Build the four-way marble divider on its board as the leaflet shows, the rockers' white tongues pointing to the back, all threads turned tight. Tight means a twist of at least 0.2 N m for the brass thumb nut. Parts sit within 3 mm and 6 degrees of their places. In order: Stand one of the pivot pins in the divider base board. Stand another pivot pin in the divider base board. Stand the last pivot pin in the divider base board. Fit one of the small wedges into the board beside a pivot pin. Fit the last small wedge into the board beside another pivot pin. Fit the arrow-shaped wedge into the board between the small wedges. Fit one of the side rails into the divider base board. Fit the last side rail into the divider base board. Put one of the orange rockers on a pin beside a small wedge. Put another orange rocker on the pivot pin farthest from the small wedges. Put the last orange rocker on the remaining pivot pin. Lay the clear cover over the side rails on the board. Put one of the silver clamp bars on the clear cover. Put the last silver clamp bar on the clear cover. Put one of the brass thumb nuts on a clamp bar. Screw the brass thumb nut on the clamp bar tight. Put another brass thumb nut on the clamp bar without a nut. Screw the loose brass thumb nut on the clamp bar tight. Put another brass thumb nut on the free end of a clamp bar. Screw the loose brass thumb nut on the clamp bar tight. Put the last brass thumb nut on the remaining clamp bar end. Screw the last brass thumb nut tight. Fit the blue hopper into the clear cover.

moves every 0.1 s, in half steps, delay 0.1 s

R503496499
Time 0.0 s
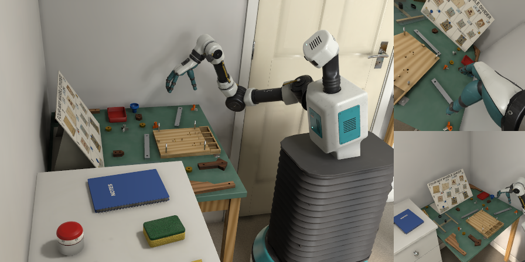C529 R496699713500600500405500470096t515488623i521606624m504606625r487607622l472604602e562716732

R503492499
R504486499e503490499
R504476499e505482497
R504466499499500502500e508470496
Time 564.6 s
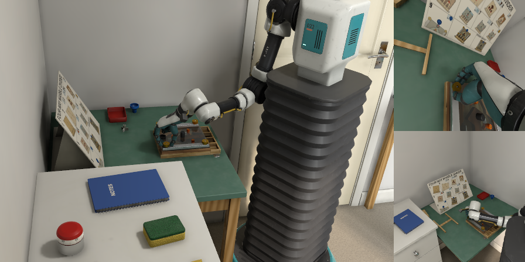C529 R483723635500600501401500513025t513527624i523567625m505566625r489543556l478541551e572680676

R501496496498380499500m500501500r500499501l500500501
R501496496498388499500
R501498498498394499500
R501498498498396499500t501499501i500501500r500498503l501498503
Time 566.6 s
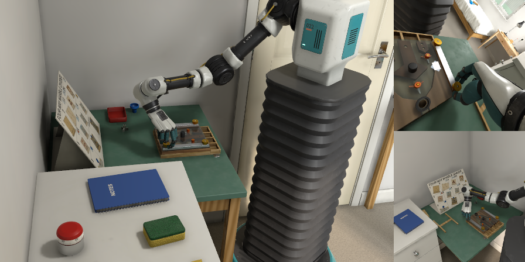C529 R483723635500600500579500438026t514526624i524567625m506568625r490540566l479539560e533661676

R501498503500530500500t501502500i499499500m500498500
R502498501502568501500t501508498i499497499m500498499r500500499l500500499
R504498501502600501500t502518494i498491497m499494497r500500497l500500497
R504496501500612500500t503525490i498486495m499490495l501500497
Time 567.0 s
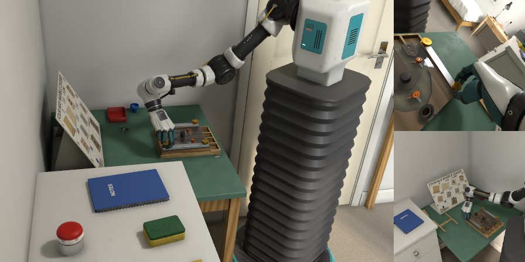C529 R482724635500600501555501417020t514530624i524565626m506564625r490540565l479539559e536663684

R504496499497610501500t504522492r500500497
R505494497497606501500t505522492i498485495m500489496r500500497l501501497
R505494497497602501500t505523492
R503494497499602502500t506523492r500500497l500500498
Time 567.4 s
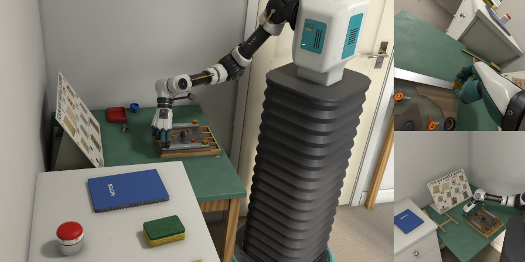C529 R483724636501600501485501401017t512532623i524564625m506563624r491540561l479540555e548667702

R503494497499602502500t506521492i497487496m500491496r499500497l500500498
R503494497499604502500t506518494i498490497m500493497l500500498
R501494496499606502500t506516495i498491498m499494498r500501498l500501498
R501494496501606503500t505514496m499495498r500501498
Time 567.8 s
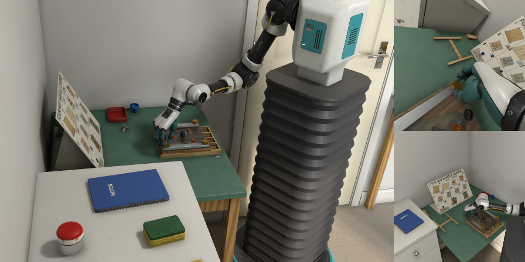C529 R483724636501600500425500434017t513532624i524565625m507563624r490540558l479540553e563674701

R499496496502614501500t505513496l500501499
R499496496502620501500t504511497i498492498m500496499r500501499l500501499
R499496496502624501500m500497499
R499496496504624501500m500498499r500502499
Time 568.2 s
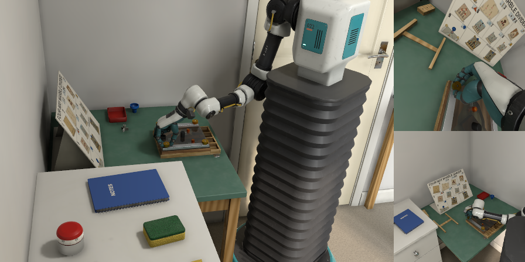C529 R483724636501600499400501507018t514530624i524564626m506562624r490541557l478541551e572680684

R499496496504626501500t503511497
R499496497504624501500i499493498
R499494497502624501500
R499494497503626499500t504513497
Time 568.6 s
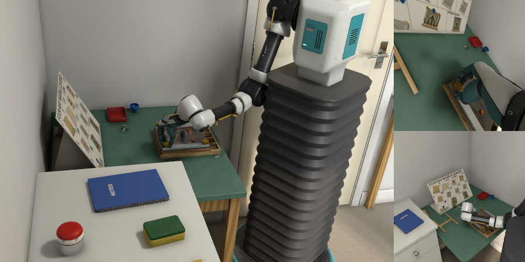C529 R483724635500600499439501579018t513530624i523564625m506562624r490543556l478542551e567677663

R499494497503626499500t505514496
R498494499503626499500i499493497
R500494500503592499500m500497499
R499492502501546498500t506515496i499492497m500496499
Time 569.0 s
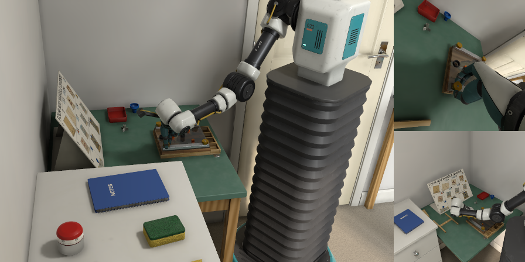C529 R483724635500600500519500598018t513530624i523564625m506563624r490543556l478542551e550666649

Rt506518495i499489497m500494498
Rt507521493i498488496m500493497
Rt507520493
R499494502502496501500t504513496i499493498m500496498
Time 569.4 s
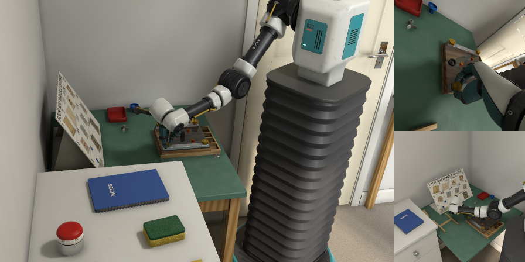C529 R483724635500600499529500596017t513531624i524564625m506562624r490543556l478542551e545662647

R499494502502488501500t501503499i500498500m500499500
R499494502500468500500t500499500i501502500m500502500
R499494502500428500500t500497500i500503500m500504500
R500496500500392500500
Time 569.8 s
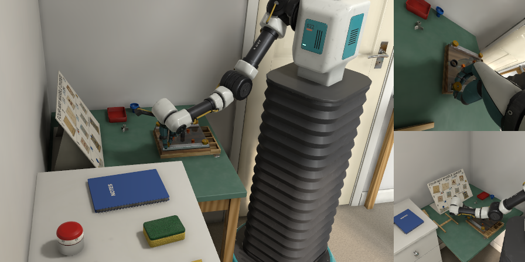C529 R483724635500600499515500599021t513528624i524565625m506564624r490543556l478542551e547664648

R504496499500374500500i500501500
R504496499499370502500
R504496501501370503500
R504496501501372503500
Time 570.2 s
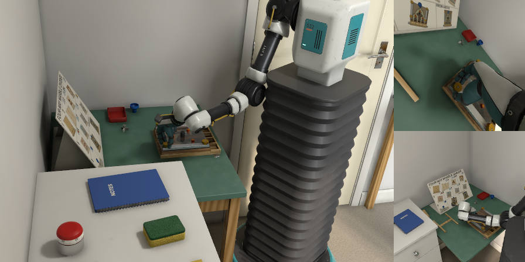C529 R482724635501600499436501577025t513526624i524567625m506566624r490543556l478542551e563675659

R502498501499370502500
R502498501499370502500t499501500
R503496499499372502500m500499500
R503496499498374499500
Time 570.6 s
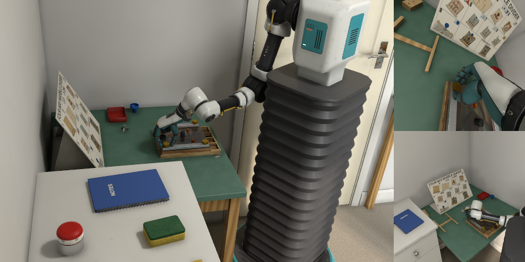C529 R483724636500600501400500499025t513526624i524567625m506566624r490543556l478542551e573680679

R501496496498384499500
R501496496498392499500t501500500m500501501r500499502l500499501
R501498496498396499500t502499500r500499504l501497503
R501498498498400499500m501502501l500498505
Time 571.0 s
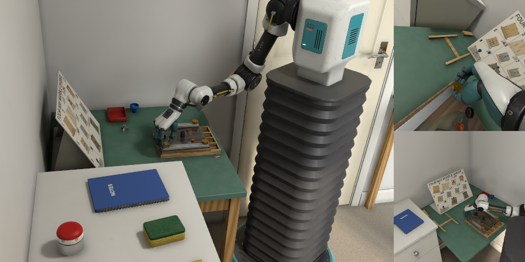C529 R483723635500600501430501428024t513527624i524567625m506566625r490542557l478541552e565676699

R501496498498400499500i500501500r500499506
R501496498499398497500l500500502
R501494498499396497500r500499505l501500502
R501496498499392497500r499500502
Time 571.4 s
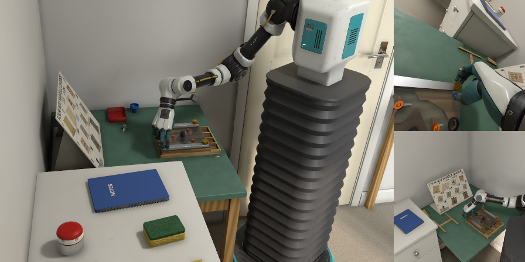C529 R483724635499600501491501400026t514526624i524568625m506567625r491541563l478539556e551668704

R501496498499388497500r499500502l500500502
R501494496499384497500r500500501l500500502
R501494496499384497500
R503494497501384498500
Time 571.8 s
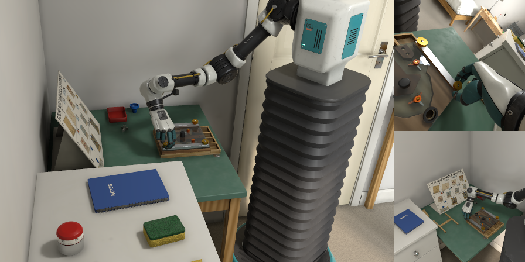C529 R482724636499600500563501422027t515526624i524568625m507568625r490540566l479539559e537664688

R505494497503386499500i499499500
R507492498503388499500
R507492498501416496500
R506492500503458497500
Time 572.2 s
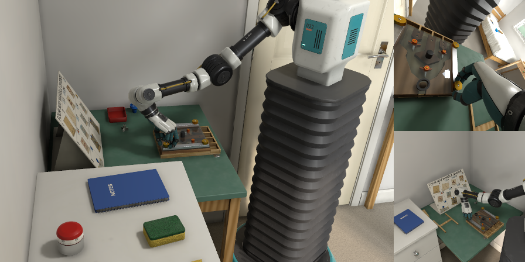C529 R482724635499600499599501486027t515526624i523568625m507568625r490540566l479539559e529655662

R506492502503488499500
hold
R504494499
hold
